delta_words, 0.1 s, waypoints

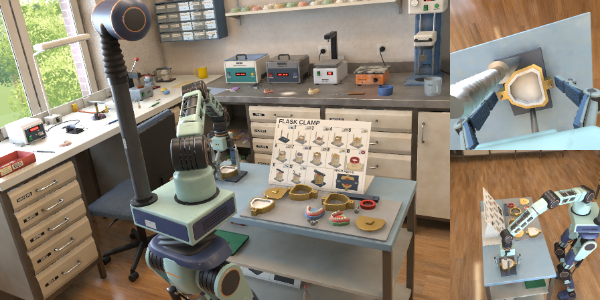R -104 861 1966, 0 100 0, 50 0 86, 135. Base. Camera 893, -5 36 93, 99 13 0

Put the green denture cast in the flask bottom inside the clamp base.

R up 40 cw 1 B500499500
